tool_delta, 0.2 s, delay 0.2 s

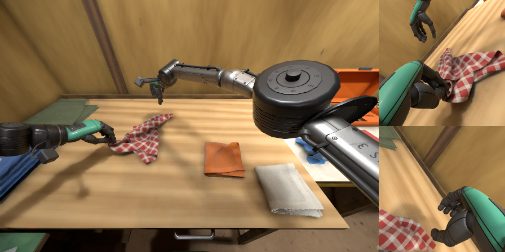R -153 303 542, -13 97 20, -53 -24 81, 39, tips 15 20 125, 21 74 126, 4 74 125, -13 75 122, -28 76 109. L -307 368 327, 19 94 27, -54 33 -78, 0, tips 15 -54 119, 23 -56 126, 4 -54 125, -13 -49 122, -28 -51 110. Base. Head 0 32. Camera 1261, 0 66 75, 100 0 0

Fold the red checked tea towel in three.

R513464468503498507501t500500500i500500500m500500500r500500500l500500500 L500500500t504483489i496520491m501509495r500499500l500500500 B500500500 E500500
